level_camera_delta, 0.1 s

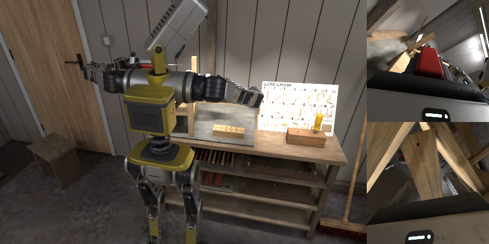R 13 566 1333, -99 0 15, -8 86 -51, 86. L -224 483 1470, 99 -1 -14, -10 -71 -70, 42. Base. Camera 1620, -2 53 85, 100 4 0

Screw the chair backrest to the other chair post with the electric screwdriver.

R477499503499499499500 L500499500500500500490 B500500500
